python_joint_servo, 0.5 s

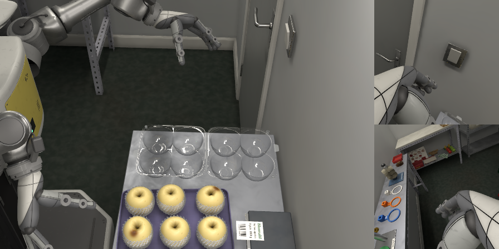R joints 67 129 -34 135 -88 99 -8, 356 -475 271, 75 -13 -64, -45 -82 -36, 104, tips 9 -10 133, 25 112 135, 7 113 135, -11 113 131. L joints 91 55 -44 112 -121 94 -52, 618 51 318, 47 -60 -64, -77 -64 4, 104, tips 9 10 133, 25 -112 135, 6 -113 135, -11 -113 131. Torso joints 586. Base. Camera 562 -917 1023, 2 70 -71, 100 -2 0
right.servo_j([1.162, 2.251, -0.590, 2.363, -1.531, 1.736, -0.146])
right.gripper.move(0.104)
right.move_thumb(0.009, -0.010, 0.133)
right.move_index(0.025, 0.112, 0.135)
right.move_middle(0.007, 0.113, 0.135)
right.move_ring(-0.011, 0.113, 0.131)
left.servo_j([1.595, 0.960, -0.764, 1.950, -2.106, 1.638, -0.913])
left.gripper.move(0.104)
left.move_thumb(0.009, 0.010, 0.133)
left.move_index(0.025, -0.112, 0.135)
left.move_middle(0.006, -0.113, 0.135)
left.move_ring(-0.011, -0.113, 0.131)
torso.move(0.586)
base.move(0.000, 0.000, 0.000)

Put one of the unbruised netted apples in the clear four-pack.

right.servo_j([1.153, 2.232, -0.563, 2.364, -1.529, 1.760, -0.133])
left.servo_j([1.586, 0.970, -0.759, 1.951, -2.103, 1.630, -0.917])
base.move(-0.018, -0.080, 0.000)
